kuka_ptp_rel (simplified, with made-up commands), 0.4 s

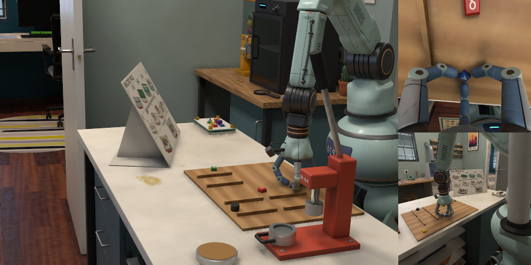R joints -29 35 125 -15 15 154, 322 193 11, 0 -1 -100, -36 -93 1, 29, tips 0 -23 133, 20 11 133, -20 11 133. Torso joints 285. Base. Camera 1094 1587 590, -32 -91 -26, -95 32 2

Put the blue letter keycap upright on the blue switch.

PTP_REL {A1 0.02, A2 0.37, A3 -0.15, A4 -0.23, A5 -0.21, A6 0.21}
GRIP(19.5)
SET_thumb({thumb_x 0.0, thumb_y 6.4, thumb_z -0.4})
SET_index({index_x -5.1, index_y -2.0, index_z 0.1})
SET_middle({middle_x 4.1, middle_y -2.1, middle_z 0.1})
